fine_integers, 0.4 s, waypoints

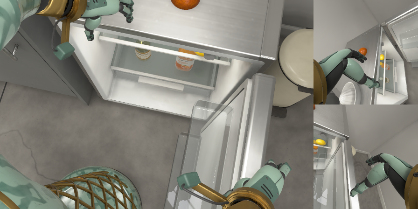R 419 -111 983, 0 0 -100, 100 0 0, 81, tips 13 -10 103, 18 89 104, 3 90 105. L 372 272 956, -1 2 -100, -100 3 1, 72, tips 13 3 104, 18 -80 105, 4 -82 105. Camera 285 -25 1534, 13 19 -97, 84 -54 1
41901,-11095,98286,-22211,-22212,49,8060,1258,-1032,10331,1784,8896,10429,337,8961,10529,37172,27157,95618,-21767,22541,284,7153,1286,299,10440,1774,-8033,10542,352,-8194,10528

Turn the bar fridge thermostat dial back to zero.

42242,-11312,98886,-22323,-22124,-359,8060,1258,-1031,10331,1785,8896,10429,337,8960,10529,38587,25654,95618,-18091,24345,3305,3685,1283,-1560,10473,1772,-6290,10573,354,-6303,10531
